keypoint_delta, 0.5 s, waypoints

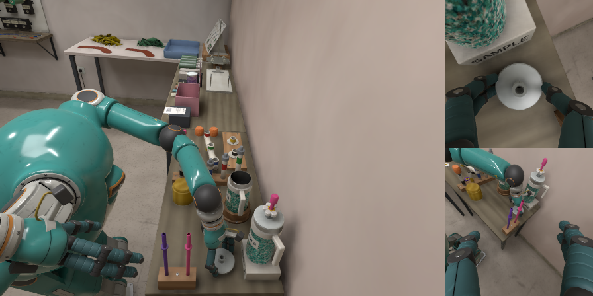R -164 413 266, 61 67 43, 72 -25 -65, 126, tips 0 -75 146, 12 74 147, -12 74 147. L 61 698 418, 24 96 -12, -42 0 -91, 70, tips 0 46 146, 12 -41 147, -12 -42 146. Base. Camera 718, 5 57 82, 100 -9 0

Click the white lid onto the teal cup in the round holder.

R500500500 L500483500507500514494500486t500465492i500528494m500530494 B500500500
